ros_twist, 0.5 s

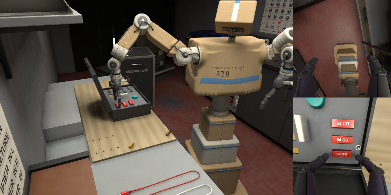R 31 -668 108, 1 0 -100, 96 28 0, 68, tips 0 -42 146, 0 42 147. L 405 59 228, 0 0 -100, 0 -100 0, 126, tips 0 75 146, 0 -74 147. Base. Camera 1158 -625 686, -89 10 -45, 12 99 -1

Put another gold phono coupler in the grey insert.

right_twist: {linear: {x: 0.123, y: 0.034, z: 0.020}, angular: {x: -0.01, y: 0.04, z: 0.93}}
right_gripper: {position: 0.068}
right_thumb: {thumb_x: 0.000, thumb_y: 0.002, thumb_z: 0.000}
right_index: {index_x: 0.000, index_y: -0.004, index_z: 0.000}
left_twist: {linear: {x: 0.000, y: 0.000, z: 0.000}, angular: {x: 0.00, y: 0.00, z: 0.00}}
left_gripper: {position: 0.126}
left_thumb: {thumb_x: 0.000, thumb_y: 0.000, thumb_z: 0.000}
left_index: {index_x: 0.000, index_y: 0.000, index_z: 0.000}
cmd_vel: {linear: {x: 0.000, y: 0.000}, angular: {z: 0.000}}
